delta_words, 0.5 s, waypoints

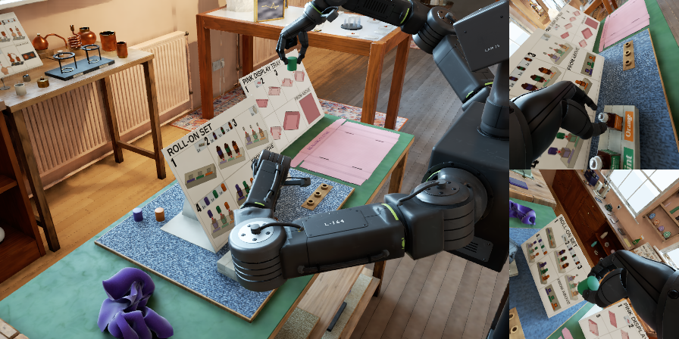R 102 386 1191, 1 100 0, -100 1 6, 18, tips 13 24 104, 19 56 105, 5 54 104, -9 36 47, -18 35 42. L 44 695 953, -1 100 0, 9 0 -100, 15, tips 13 -20 104, 12 -59 105, 5 -37 58, -9 -34 51, -18 -34 46. Base. Camera 1678, 0 52 85, 100 0 0

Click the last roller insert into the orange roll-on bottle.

R left 29 down 80 near 87 ccw 29 close 15t501514497i499492498m500494497r500500500l500500500 L left 60 up 44 near 59 cw 1 tipleft 5 open 3t499504500i500497500m500500504r500499504l501500504 B500500500
